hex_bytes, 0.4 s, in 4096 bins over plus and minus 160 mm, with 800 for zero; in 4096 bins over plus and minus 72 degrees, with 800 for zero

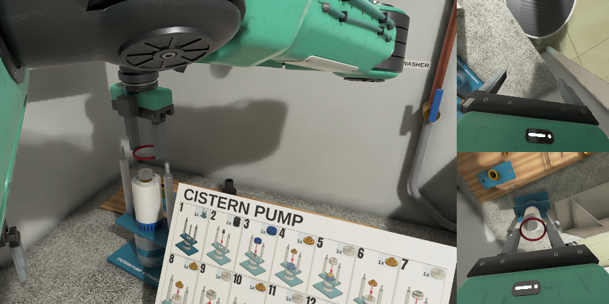R -154 334 660, 1 100 0, 83 -1 -55, 56. L -386 460 440, 0 100 0, -93 0 -36, 110. Base. Camera 1402, 0 46 89, 100 0 0

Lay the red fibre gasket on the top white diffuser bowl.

7B37EE92D800800800836800800800800800800000800800800
